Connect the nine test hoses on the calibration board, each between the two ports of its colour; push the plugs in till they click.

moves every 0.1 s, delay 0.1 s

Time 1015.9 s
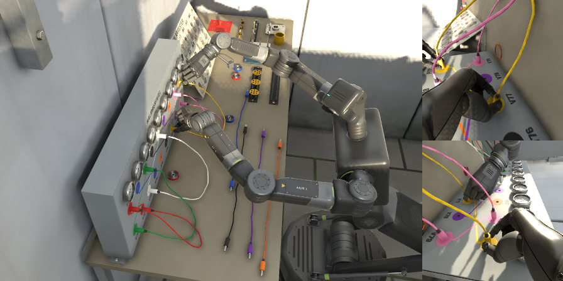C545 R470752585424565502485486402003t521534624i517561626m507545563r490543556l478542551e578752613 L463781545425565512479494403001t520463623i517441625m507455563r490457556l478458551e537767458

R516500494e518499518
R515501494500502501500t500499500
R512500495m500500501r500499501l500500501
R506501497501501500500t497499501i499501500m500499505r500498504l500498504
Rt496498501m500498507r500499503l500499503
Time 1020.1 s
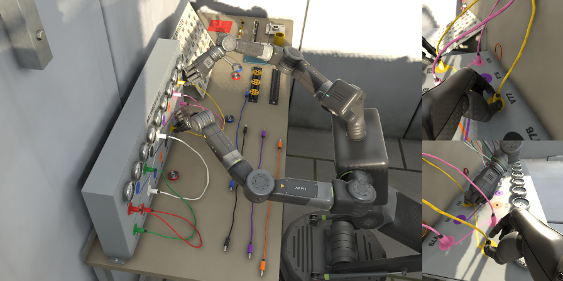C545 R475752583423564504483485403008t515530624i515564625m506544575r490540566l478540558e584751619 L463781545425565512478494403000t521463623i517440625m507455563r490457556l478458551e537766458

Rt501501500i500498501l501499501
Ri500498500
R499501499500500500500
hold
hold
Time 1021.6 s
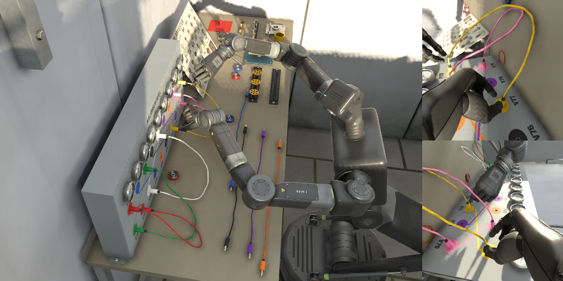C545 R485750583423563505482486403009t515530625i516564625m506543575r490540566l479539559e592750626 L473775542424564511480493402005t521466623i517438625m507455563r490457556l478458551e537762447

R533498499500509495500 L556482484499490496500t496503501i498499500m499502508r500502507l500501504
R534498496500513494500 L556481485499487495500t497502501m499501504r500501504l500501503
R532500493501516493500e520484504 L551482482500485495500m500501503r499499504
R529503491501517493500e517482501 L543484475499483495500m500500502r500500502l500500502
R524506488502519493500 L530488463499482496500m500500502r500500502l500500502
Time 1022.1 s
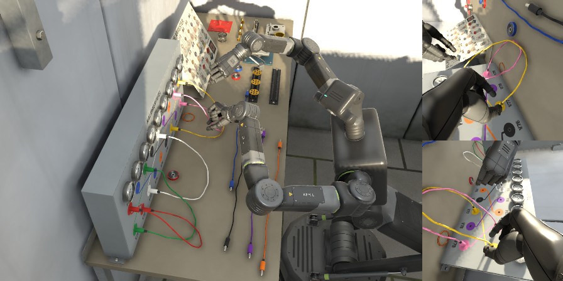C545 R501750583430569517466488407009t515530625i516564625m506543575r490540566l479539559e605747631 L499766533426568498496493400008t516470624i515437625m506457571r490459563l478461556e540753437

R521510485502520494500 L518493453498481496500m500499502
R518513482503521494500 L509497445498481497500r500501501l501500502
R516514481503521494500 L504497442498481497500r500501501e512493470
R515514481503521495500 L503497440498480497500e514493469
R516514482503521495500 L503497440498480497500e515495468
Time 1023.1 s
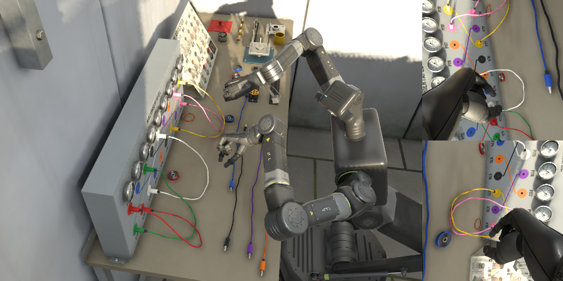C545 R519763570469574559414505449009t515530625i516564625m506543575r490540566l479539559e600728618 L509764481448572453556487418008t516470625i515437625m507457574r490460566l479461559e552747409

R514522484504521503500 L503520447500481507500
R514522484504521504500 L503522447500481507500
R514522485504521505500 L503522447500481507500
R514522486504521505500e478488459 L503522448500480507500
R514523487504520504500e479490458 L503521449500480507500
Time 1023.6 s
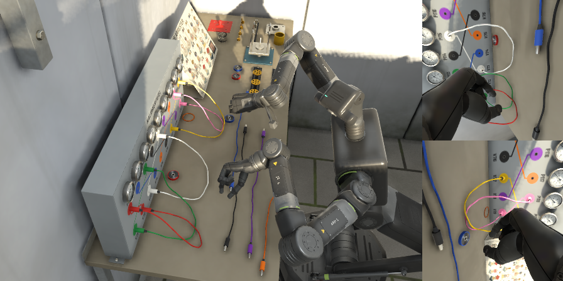C545 R526774563488569571402502482009t515530625i516564625m506543575r490540566l479539559e588724604 L510773454459568439580494440008t516470625i515437625m507457574r490460566l479461559e561755394

R513520487503520504500e479495460 L503521450500481506500
R513520488503519503500e480498460 L503519454500483506500
R510516491502515503500e486499468 L502515464500486505500
R507510495502510502500 L502509476500491503500
R504504498 L501504489500495502500
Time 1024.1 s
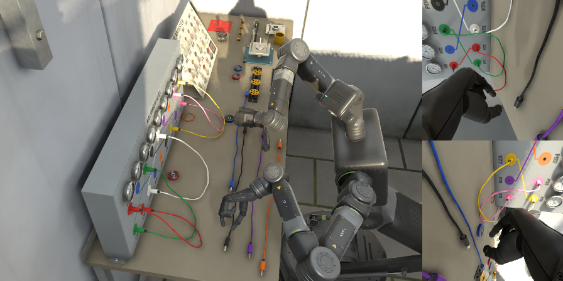C545 R533784557507565576401496513009t515530625i516564625m506543575r490540566l479539559e579721585 L512783431472565429594504466008t516470625i515437625m507457574r490460566l479461559e572763383

R502501500500502500500 L501500497
hold
hold
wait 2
R502499501
R503498502 L501498502
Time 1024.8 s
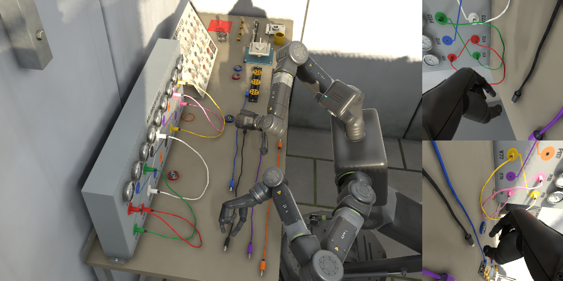C545 R534785556510564576402495518009t515530625i516564625m506543575r490540566l479539559e577721583 L512785427474564428595505470008t516470625i515437625m507457574r490460566l479461559e574765382

R503498503 L501498503
hold
R502499501
L501499501
hold
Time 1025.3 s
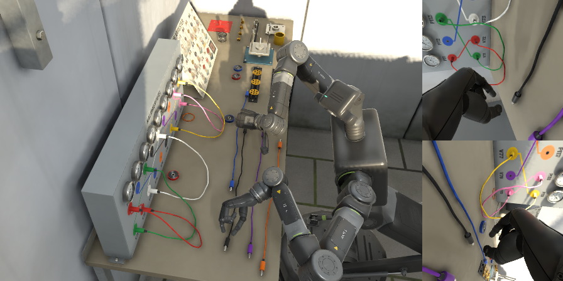C545 R534785557510564576402495518009t515530625i516564625m506543575r490540566l479539559e578721583 L512784428474564428595505470008t516470625i515437625m507457574r490460566l479461559e573764382

R501500501 L501500501
R501504501 L501504501
R501510501 L501510501
R501519500 L501519501e502504498
R501525500 L501525501
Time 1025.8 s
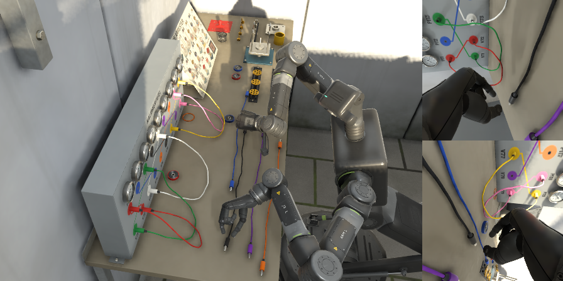C545 R534787556510564576402495518009t515530625i516564625m506543575r490540566l479539559e577722583 L512787428474564428595505470008t516470625i515437625m507457574r490460566l479461559e573765382

R501525500 L501525501
R501520500 L502520500
R501513501 L501512500
R502507501 L501506501
hold
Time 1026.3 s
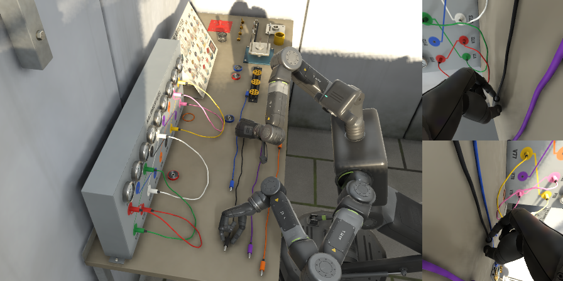C545 R534797556510564576402495518008t514530624i516564625m506543575r490540566l479539559e572727581 L512797428474564428595506471008t514470624i515437625m507457574r490460566l479461559e574768381

L501501501499501499500
Lt503501500
Rt503498500
Lt504501500
Rt502504500i500496500 Lt503496500i501504500
R500499501t502503501 L501499500
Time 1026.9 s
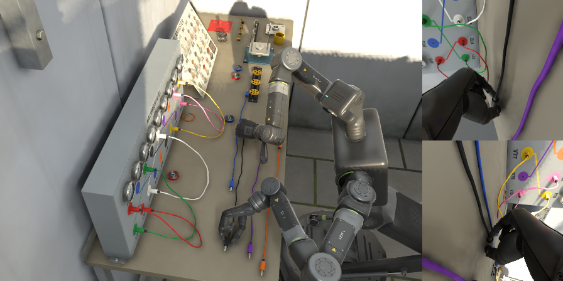C545 R534798556510564576402495518008t513530624i516564625m506543575r490540566l479539559e572727581 L512798428474564428595505470008t513470624i515437625m507457574r490460566l479461559e574768382

Lt502496500
Rt502505500i500495500 L501499500t502496500i501505500
Rt502506500 Lt501496500i500505500
Rt502503500i500499500 Lt502499500i500501500
R501499502t502508498i501494498m500500499r500500499 Lt502494498i501507497m500500499r500500499l500500499
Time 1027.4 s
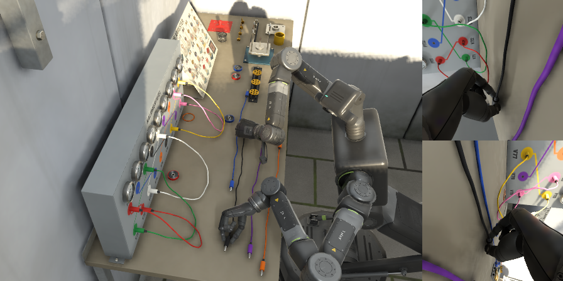C545 R534797556510564576402495518003t513533625i515560626m506543575r490540566l479539559e572727581 L512797428474564428595505470003t514466625i515440626m507456574r490460566l479461559e574768382

Rt503513495i502488495m500500497r500500497l500500498 Lt502488496i502512495m500500497r500500497l500500497
Rt504517494i503484494 Lt503485495i503515494
Rt503511496i502490496m500500497r500500497l501500497 Lm500500497r500500497
R501498500t502509497i501492497m500500497r500500497 Lt503482494i503517494m500500497r500500497l501499498
R501495499t502512496i501489496m500500497l501500498 L502496502t504475489i504524489m500500497l501499498
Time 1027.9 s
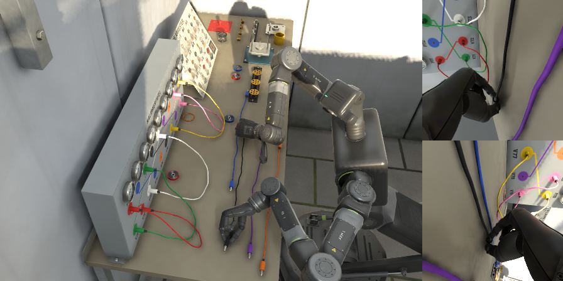C545 R534797556510564576402495518002t514535624i516559625m506544572r491540562l479539557e572727581 L512797428474564428595505470002t514465624i516441625m507456571r490460562l479461557e574768382

R500490498i502488496m500500497r499500497l500500498 L502491503t504474489i504525489m500500497r500500497l501499498
R499482496500499500500t502513496m500500497l500500498 L502482506500501500500t504477491i504523490m500500497r500500497l500500498
R498476493500497499500m500500497r500500497l500500498 L501475509501503500500t502485495i502515494m500500497l500500498
R496472490499492498500m500500497r500501497l500501498e511486500 L498470514501507498500t502489496i502512496m500500497r500499497l500500498
R493472488499488496500 L495470517501511497500m500500497l500499498
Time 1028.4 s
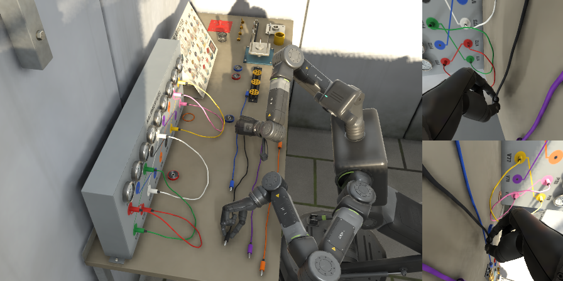C545 R533790554509564576401496515002t514534624i516559625m506544567r490540559l479539553e574725581 L512791430472564429594505467001t514465624i516441625m507456566r491460558l479460553e573767382

R491472487498484495500m500500497l500501499 L492471520501514496500i502512496
R489473486498481494500 L490472521502516495500m500499498r499499499l500499499
R489473485498480494500m500501498r500501499l500501499 L489472521502518495500
R489473485498480494500 L489472521502519495500t502486496i502513495r499498499e499489502
R489472485498480494500m500501499r500501499l500501499 L489472521502519495500t503484495i503516494
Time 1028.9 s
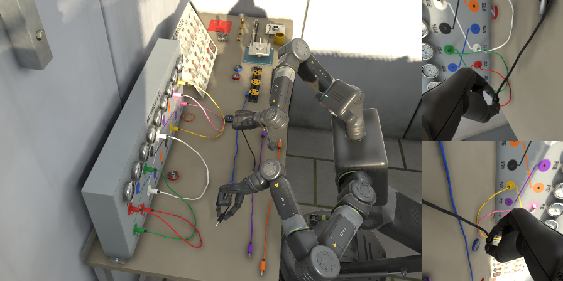C545 R527778547493566575401505487002t514534624i517559625m506545564r490541557l478541552e580720585 L507778440461569439583498445002t514465624i516441625m507455563r490458556l478458551e571762384

R488472486497480494500t502514495i501487495r499502499 L489472521503518495500t503481494i503519493
R488474487497480494500t503517494i502484494e506500511 L489472522503518495500t503478492i503521492
R488476486498480494500t503520493i503482493e504501509 L489473522503518496500t503476490i504523489
R488480485499479496500t504522492i504479491e502503508 L488475522503518498500t504473489i505526488
R488486485499479498500t504525490i504476489e498506508 L488478522503518500500
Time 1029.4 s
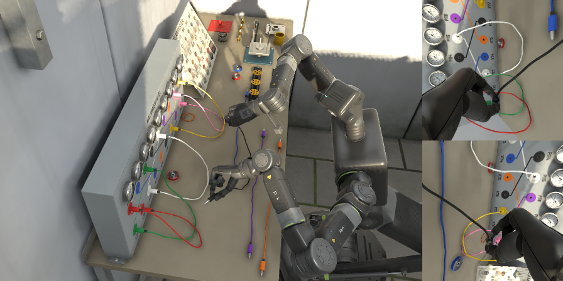C545 R520766539476570567412514454002t514535624i517559625m506545563r490543556l478542551e583719590 L500765451450575456562495422002t513465624i516442625m507455563r490457556l478458551e568757388

R488493484498479500500t504526489i503474488 L487481523503519502500
R487497484498479502500 L487482524504519503500
R487501484498479503500t506526489i503474487 L487484524505519504500
R486501484498479503500t507523491i502477489 L487483524505519504500t504477490i503523490
R486501484498479503500t507522492i502479491 L487484524505519504500t505475489i504524489
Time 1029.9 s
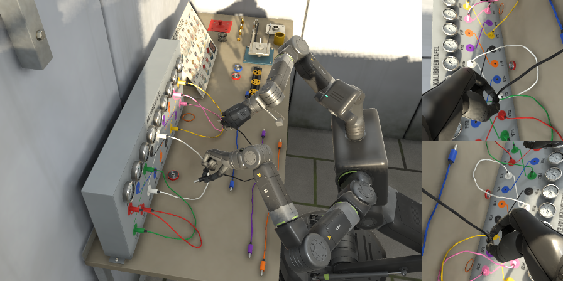C545 R513764530454571553433512427001t511536624i517558625m506545563r490543556l478542551e581723595 L493757463437575478535502406001t513465624i517442625m507455563r490457556l478458551e564756391

R485501485498479503500t507518494i502482493 L486484524505519504500t504477491i502523490
R481503488499480503500t507521492i502479491e492517508 L484486522505518505500t506481493i500520491
R475505492499480504500t506519493i503482493e491519507 L481488519504518505500t507483494i501518493
R464510497500481504500t505522491i504479491e487524505 L477492515503517506500t506490497i498512496l500500499
R456515502500483505500t504525490i504477490e484530504 L474496512503516506500t507487496i498515494
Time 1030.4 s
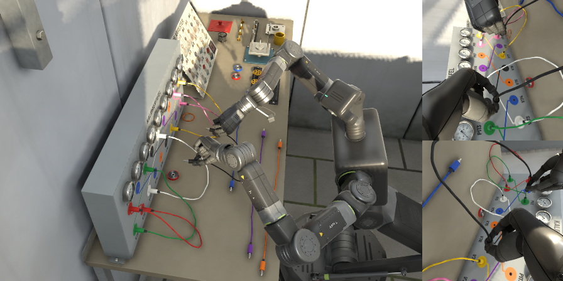C545 R502765523436569533461508408002t515535624i516559625m506545563r490543556l478542551e577731599 L485750474430571505504511401001t512464624i519441626m507455563r490457556l478458551e559757396

R452517506500485505500t504527489i505474488e483530500 L472499510503514506500t506487496i501513495
R454518506500487504500 L472501510502511506500t503488496i502512495e485507517
R459519504501491503500 L474503511501508504500t501488496i501512496e485504519
R466519501500494503500 L476503511501505503500e487501519
R473519499 L478506511
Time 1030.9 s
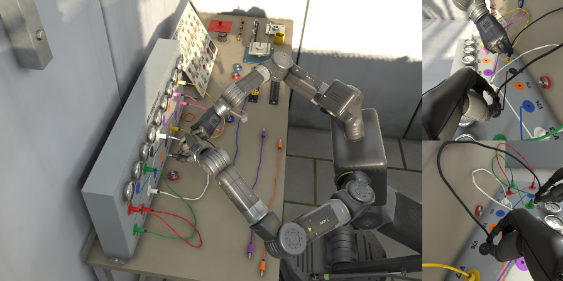C545 R479774525426565519481507402001t513535624i516559625m506545563r490543556l478542551e570744598 L471751480427565521484514402002t516465624i516440625m507455563r490457556l478458550e552760404

R477518498500499501500t505520493i504481492 L480505511
R483515498t504512496i502489496 L485504510
R489509499 L490502507
R496503500i499488495 L496500503
R500500500
